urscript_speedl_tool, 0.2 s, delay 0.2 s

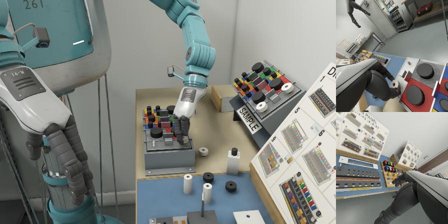R -148 240 301, 0 100 0, 77 0 -64, 96, tips 15 -12 123, 21 106 124, 4 106 125. L 37 426 671, 0 100 0, 32 0 95, 11, tips 16 -29 124, 16 -64 126, 6 -45 62. Base. Camera 512, 0 46 89, 100 1 0

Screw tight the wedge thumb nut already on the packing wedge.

speedl(in_tool([0.000, 0.000, 0.000, 0.00, 0.00, 0.00]), a=5) # right
rq_move(0) # right
set_thumb([0.000, 0.000, 0.000]) # right
set_index([0.000, 0.000, 0.000]) # right
set_middle([0.000, 0.000, 0.000]) # right
speedl(in_tool([-0.001, -0.004, -0.002, 0.05, 0.01, 1.06]), a=5) # left
rq_move(255) # left
set_thumb([0.000, 0.000, 0.000]) # left
set_index([0.000, 0.000, 0.000]) # left
set_middle([0.000, 0.000, 0.000]) # left
set_base([0.000, 0.000, 0.00])
